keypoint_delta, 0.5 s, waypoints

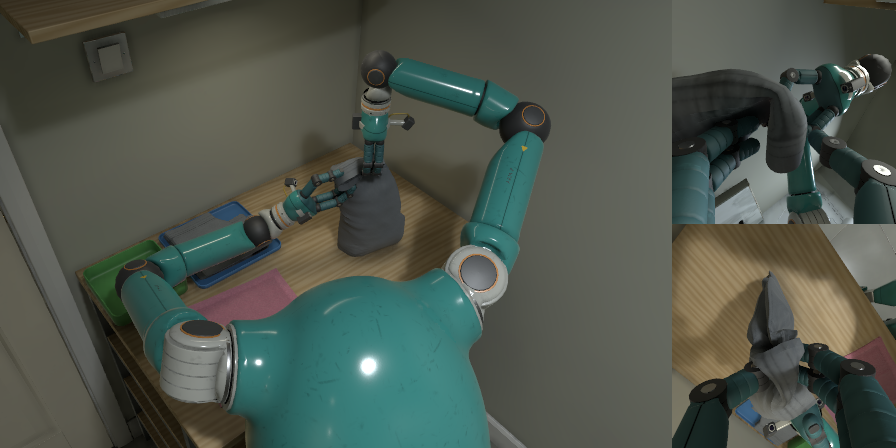R 107 741 1003, 1 100 0, 4 0 -100, 2, tips 0 -9 143, 12 10 145, -12 10 145. L 48 768 988, 82 -54 18, -43 -80 -41, 45, tips 0 32 146, 12 -31 147, -12 -30 147. Base. Camera 1820, 3 67 74, 100 -4 0

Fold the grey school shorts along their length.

R500500500500499495500499504t500518491i500486494m500486494 L500500500509516508491484491t500489500i500511500m500509500
